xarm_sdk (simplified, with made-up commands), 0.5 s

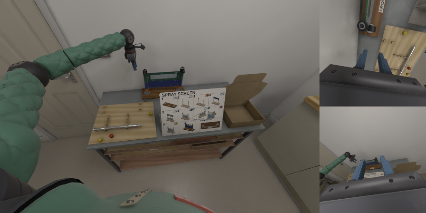R 542 -383 1648, 86 41 -31, 39 -91 -12, 43. L 913 305 1132, 10 -6 -99, -97 -21 -9, 32. Base. Head 8 48. Camera 140 8 1598, 66 10 -75, 14 -99 0
right.set_servo_cartesian([541.7, -383.0, 1648.0, -158.4, -70.4, 2.7])
right.set_gripper_position(333)
left.set_servo_cartesian([913.5, 304.5, 1131.7, -175.1, -4.3, -78.4])
left.set_gripper_position(246)
base.move(0.0, 0.0, 0.0)
head.move(8.1, 48.0)

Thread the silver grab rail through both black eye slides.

right.set_servo_cartesian([544.3, -294.2, 1663.7, -158.4, -70.4, 3.1])
left.set_servo_cartesian([858.4, 362.7, 1116.9, -171.0, -7.9, -78.8])
base.move(-0.2, -0.1, -0.1)
head.move(7.9, 48.0)
